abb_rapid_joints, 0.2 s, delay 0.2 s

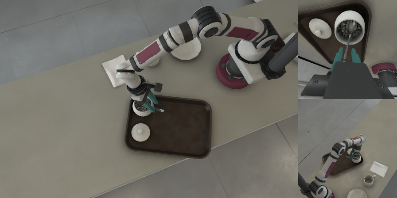R joints 3 53 73 -10 89 6, 427 44 90, -30 28 -91, -68 -74 0, 26. Camera 563 330 967, -14 -34 -93, -93 37 0
MoveAbsJ [2.8,52.5,73.0,-9.8,88.6,6.4], vmax, fine, tool0;
g_MoveTo 25.9;

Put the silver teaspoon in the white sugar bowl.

MoveAbsJ [2.6,46.8,71.3,-14.6,93.3,7.3], vmax, fine, tool0;
g_MoveTo 63.2;
